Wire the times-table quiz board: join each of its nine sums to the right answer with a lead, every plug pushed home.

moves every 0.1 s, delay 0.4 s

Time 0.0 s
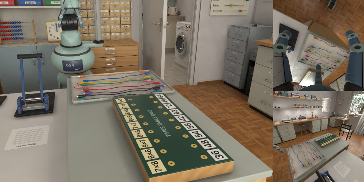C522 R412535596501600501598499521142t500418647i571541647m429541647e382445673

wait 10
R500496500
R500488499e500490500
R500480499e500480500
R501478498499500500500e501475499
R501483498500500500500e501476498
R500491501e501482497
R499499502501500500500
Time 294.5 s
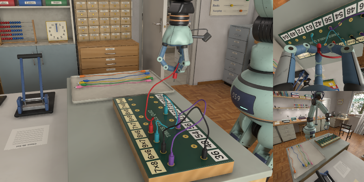C522 R536556425499600500438500422008t500487633i512508632m492505632e599445463

R503500459499519500500
R502500473499513500500
R501500486499507500500t500506496i492495495m507496496
R500500496i493495495m506496496
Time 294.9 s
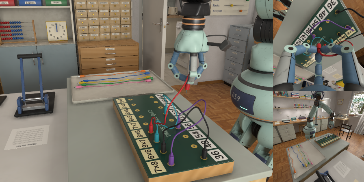C522 R541557400500600501411500455008t500487633i512508632m492505632e597451451

Ri494496496
R500500500
hold
R500501501
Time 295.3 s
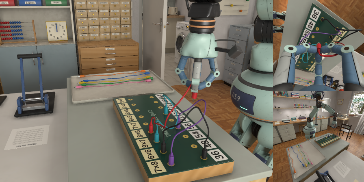C522 R542557387500600501403500475008t500487633i512508632m492505632e596455444

R502506505
R503512509i493495495
R502522508
R501531505
R500537502
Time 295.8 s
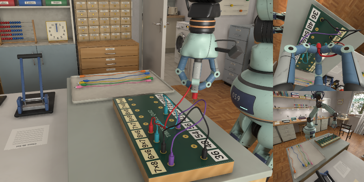C522 R542557386500600500403500475008t500487633i512508633m492505632e596455444

R500538500
R501535499m507496495
R502531497t500507496i492494494
R503523494
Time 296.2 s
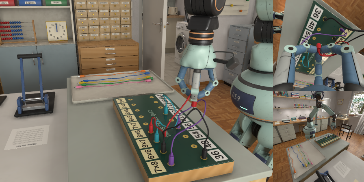C522 R543566390500600500403500475008t500487633i512508633m492505632e594457443

R504516493
R503509495
Rt500506496i493495495m506496496
hold
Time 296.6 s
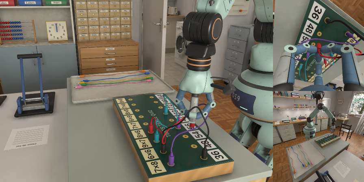C522 R543581389500600500403500475008t500487633i512508633m492505632e589463439

hold
hold
hold
R503503498
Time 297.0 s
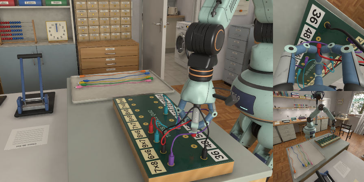C522 R545586387500600500403500475008t500487633i512508633m492505632e589466436

R505506497
R504508498
R502508499499499500500
R500505500
R500501501500500500500
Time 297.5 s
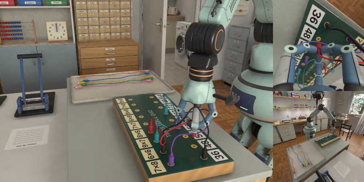C522 R545586387500600500403500475008t500487633i512508633m492505632e589466436

hold
hold
R499502500
R498504500
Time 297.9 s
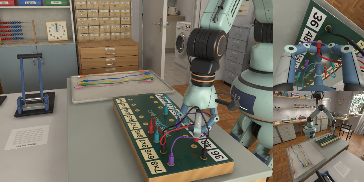C522 R546590386500600499403500475008t500487633i512508633m492505632e588467435

R499504500
R499504500
R500504500
R500504500
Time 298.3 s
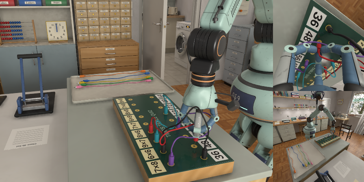C522 R546590387500600500403500475008t500487633i512508633m492505632e588467435

R500503499
hold
R499501499
hold
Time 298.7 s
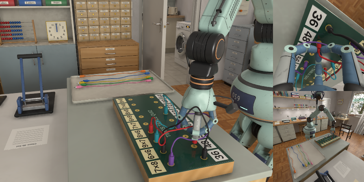C522 R546592387500600500403500475008t500487633i512508633m492505632e587468434

Rt500507496i492495494m507496495
Rt500507495i491494493m508495494
R500501500t500509494i488492491m510494492
R500504500t500514490i483489485m516490485
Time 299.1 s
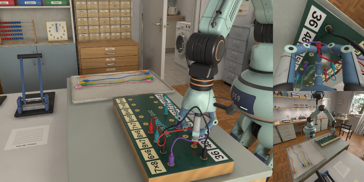C522 R546592386500600500403500475008t500487633i512508633m492505632e587469434

R500506500t500516488i480488482m519489482
R500508500
R500508500
R500509500m518489483
R500511499
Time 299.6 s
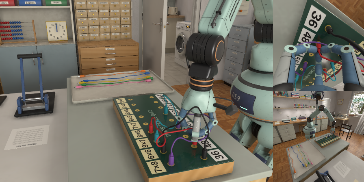C522 R545592386500600500403500475008t500488633i512508633m492505632e587469434

R500512499
R500512499t500516488i479487481m520488481
Rt500518487i478486479m522487479
Rt500519486i477485477m523486477
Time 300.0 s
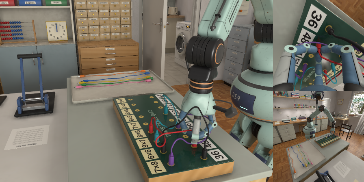C522 R545595386500600499403500475008t500488633i512508633m492505632e586470433

R500508499i476485477
R500504499
R500501499
R500499499
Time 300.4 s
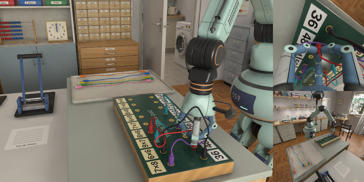C522 R545595387499600499403499475008t500488632i512508632m491505632e586470433

hold
Rt500518487i478486479m522487479
Rt500516488i479486481m520488481
Ri481487483m519489483
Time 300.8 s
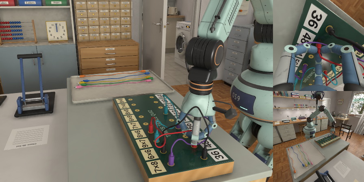C522 R546595387500600500403500475008t500488633i511508633m491505633e586470433

Rt500515489i482488483m518489483
Rt500509492i487491488m512493488
Rt500499497i498497495m500500496
Rt500491499i506502499m491505499
R500499499t500490500i508503500m489506500
Ri509504502m489506502
Ri505503501m495503501
Rt500499500i502501500
hold
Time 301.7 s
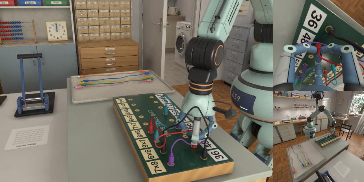C522 R545595386500600500403500475009t500486631i511507631m490506631e586470433

hold
R500498500
R500492500
R500484500
R501473500
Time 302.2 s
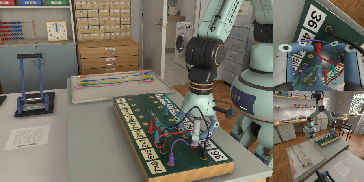C522 R545595386500600500403500475028t500478632i519511632m481511632e586470433

R501464501
R500457503500499500500
R499454508500497500500
R497458525500495500500
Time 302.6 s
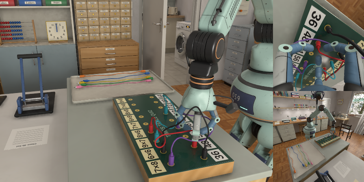C522 R545589386500600500403500475028t500478632i519511632m481511632e587468434

R494467544501493499500
R492481559501492499500
R491494567501492500500
R491500570501493500500
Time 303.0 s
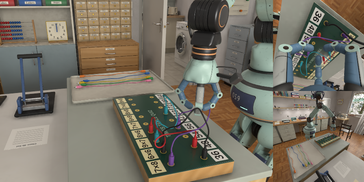C522 R545573388500600499404499473028t500478632i519511632m481511632e593459441

R491501570501493500500
R491501570501493500500
R491500571501493500500
R491500570501493500500
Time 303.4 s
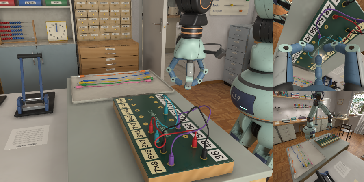C522 R541564415500600499408499461028t500478632i519511632m481511632e597449456

R491501570501493500500
R490501571501493500500
R490501570502493500500
R490501571502493500500
